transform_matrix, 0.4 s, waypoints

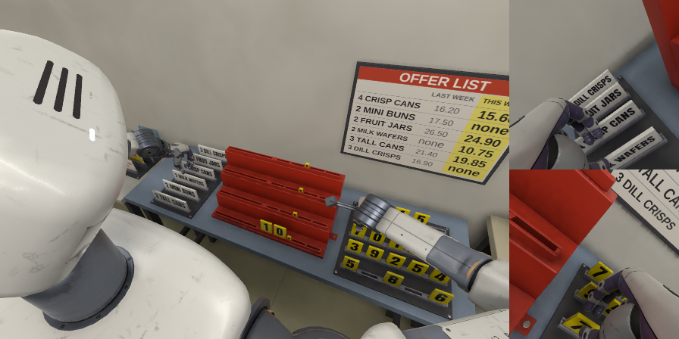R 582 -237 876, 4 0 -100, 100 0 4, 18, tips 15 29 125, 24 62 126, 6 62 126, -10 40 66, -21 39 60. L 572 412 905, 3 0 -100, -100 1 -3, 25, tips 15 -27 124, 24 -68 125, 6 -67 125, -10 -40 66, -21 -39 60. Base. Camera 25 -206 1571, 64 37 -67, 44 -90 -8
right matrix: 0.002 0.999 0.036 0.582 1.000 -0.002 0.004 -0.237 0.004 0.036 -0.999 0.876; gripper: 0.018; thumb: 0.015 0.029 0.125; index: 0.024 0.062 0.126; middle: 0.006 0.062 0.126; ring: -0.010 0.040 0.066; little: -0.021 0.039 0.060
left matrix: -0.011 -0.999 0.032 0.572 -1.000 0.011 0.003 0.412 -0.004 -0.032 -0.999 0.905; gripper: 0.025; thumb: 0.015 -0.027 0.124; index: 0.024 -0.068 0.125; middle: 0.006 -0.067 0.125; ring: -0.010 -0.040 0.066; little: -0.021 -0.039 0.060
base: 0.000 0.000 0.000

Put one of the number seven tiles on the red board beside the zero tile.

right matrix: 0.001 0.999 0.037 0.582 1.000 -0.001 0.004 -0.237 0.004 0.037 -0.999 0.863; gripper: 0.001; thumb: 0.015 0.039 0.125; index: 0.024 0.051 0.126; middle: 0.006 0.052 0.126
left gripper: 0.026; index: 0.024 -0.067 0.126
